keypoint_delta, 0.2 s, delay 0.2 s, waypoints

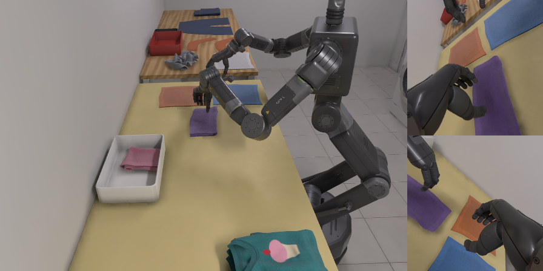R 52 652 1624, -14 99 0, -99 -14 -7, 50, tips 15 14 124, 21 80 125, 4 79 125, -13 80 122, -28 82 109. L -10 725 1417, -5 100 1, 24 2 -97, 55, tips 15 -12 124, 21 -82 125, 4 -82 125, -13 -82 122, -27 -84 109. Base. Camera 823, -1 53 85, 100 3 0

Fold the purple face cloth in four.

R503489515516498497506504502t500500500i500500500m500500500r500500500l500500500 L490511516496500502525502497t500499500i500500500m500500500r500500500l500501500 B500500500
